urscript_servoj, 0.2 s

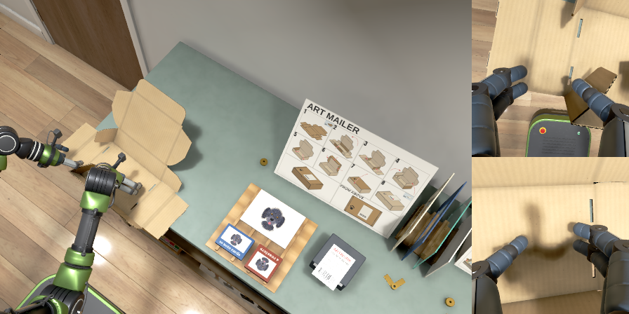R joints -21 11 98 22 -78 106, 584 -31 826, 38 -16 -91, -6 -99 15, 55, tips 0 -37 145, 12 35 146, -12 35 146. L joints 3 -2 116 42 -89 88, 533 168 857, 45 -1 -89, 3 -100 3, 54, tips 0 36 145, 12 -36 147, -12 -36 147. Torso joints 583. Base. Camera 306 -663 2207, 36 26 -90, 58 -82 0
servoj([-0.3586, 0.1872, 1.7160, 0.3797, -1.3653, 1.8467]) # right
rq_move(144) # right
set_thumb([0.000, -0.037, 0.145]) # right
set_index([0.012, 0.035, 0.146]) # right
set_middle([-0.012, 0.035, 0.146]) # right
servoj([0.0587, -0.0377, 2.0311, 0.7384, -1.5463, 1.5373]) # left
rq_move(145) # left
set_thumb([0.000, 0.036, 0.145]) # left
set_index([0.012, -0.036, 0.147]) # left
set_middle([-0.012, -0.036, 0.147]) # left
set_torso([0.583])
set_base([0.000, 0.000, 0.0000])

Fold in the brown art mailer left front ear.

servoj([-0.3678, 0.1892, 1.6848, 0.3593, -1.3600, 1.8440]) # right
rq_move(121) # right
set_thumb([0.000, -0.048, 0.147]) # right
set_index([0.012, 0.036, 0.146]) # right
servoj([0.0112, -0.0646, 2.0642, 0.7125, -1.5232, 1.5191]) # left
rq_move(141) # left
set_thumb([0.000, 0.037, 0.146]) # left
set_index([0.012, -0.035, 0.146]) # left
set_middle([-0.012, -0.035, 0.146]) # left
set_torso([0.582])
set_base([0.000, 0.000, -0.0001])
